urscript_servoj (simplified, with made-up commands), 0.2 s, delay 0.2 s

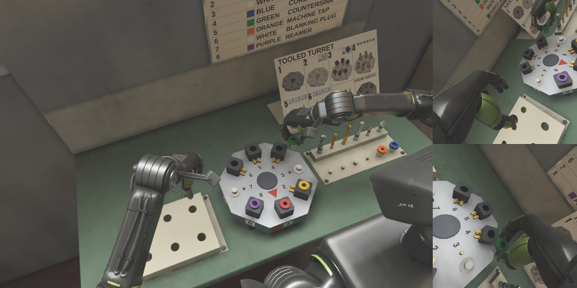R joints 84 34 -75 113 -119 79 -129, 476 -41 164, -1 0 -100, 89 46 -1, 25, tips 15 27 124, 24 67 125, 6 67 125, -10 42 56, -22 41 52. L joints 119 85 -89 121 103 -77 8, 380 313 276, 0 0 -100, -86 51 0, 58, tips 15 -10 125, 24 -83 126, 6 -83 125, -10 -40 66, -21 -40 59. Torso joints 468. Base. Camera -42 339 929, 61 -15 -78, -34 -93 -10
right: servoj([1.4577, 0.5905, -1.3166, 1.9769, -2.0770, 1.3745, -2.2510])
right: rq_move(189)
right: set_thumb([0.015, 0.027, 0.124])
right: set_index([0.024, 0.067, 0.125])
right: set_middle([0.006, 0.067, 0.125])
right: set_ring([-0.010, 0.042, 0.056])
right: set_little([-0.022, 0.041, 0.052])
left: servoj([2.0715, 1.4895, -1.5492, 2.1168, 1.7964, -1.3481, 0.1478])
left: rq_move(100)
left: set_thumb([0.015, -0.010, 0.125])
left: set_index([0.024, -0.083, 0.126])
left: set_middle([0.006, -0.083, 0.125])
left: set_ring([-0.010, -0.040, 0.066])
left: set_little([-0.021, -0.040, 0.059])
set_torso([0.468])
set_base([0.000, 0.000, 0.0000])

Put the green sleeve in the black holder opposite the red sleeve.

right: servoj([1.5188, 0.2711, -1.3538, 1.6549, -2.1395, 1.4065, -2.1744])
right: rq_move(228)
right: set_thumb([0.016, 0.037, 0.121])
right: set_index([0.023, 0.061, 0.123])
right: set_middle([0.006, 0.061, 0.123])
right: set_ring([-0.011, 0.042, 0.056])
right: set_little([-0.021, 0.041, 0.052])
left: servoj([2.0723, 1.4894, -1.5487, 2.1187, 1.7967, -1.3481, 0.1502])
left: rq_move(101)
left: set_index([0.024, -0.084, 0.126])
left: set_middle([0.006, -0.084, 0.125])
left: set_little([-0.022, -0.040, 0.058])
set_base([0.000, 0.000, 0.0003])
